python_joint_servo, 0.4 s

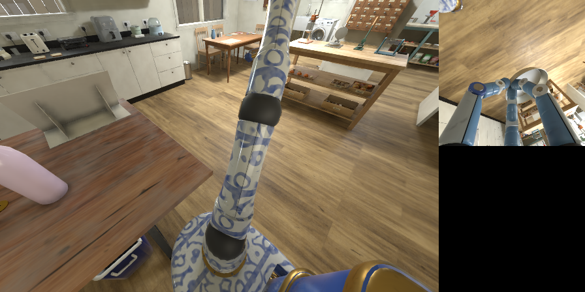R joints 71 31 15 32 -9 98 -5, 297 -503 312, 15 -31 -94, 52 -78 35, 0, tips 0 -12 146, 5 3 145, -5 3 146. Torso joints 420. Base. Head -46 46. Camera -4 92 556, 48 -50 -72, -72 -69 0
arm.servo_j([1.233, 0.532, 0.267, 0.553, -0.166, 1.712, -0.089])
arm.gripper.move(0.000)
arm.move_thumb(0.000, -0.012, 0.146)
arm.move_index(0.005, 0.003, 0.145)
arm.move_middle(-0.005, 0.003, 0.146)
torso.move(0.420)
base.move(0.000, 0.000, 0.000)
head.move(-0.807, 0.798)

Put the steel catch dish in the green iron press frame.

arm.servo_j([1.234, 0.534, 0.267, 0.550, -0.166, 1.712, -0.090])
arm.gripper.move(0.005)
arm.move_thumb(0.000, 0.003, 0.138)
arm.move_index(-0.013, -0.007, 0.132)
arm.move_middle(0.012, -0.007, 0.132)
base.move(0.005, 0.090, 0.000)
head.move(-0.804, 0.798)
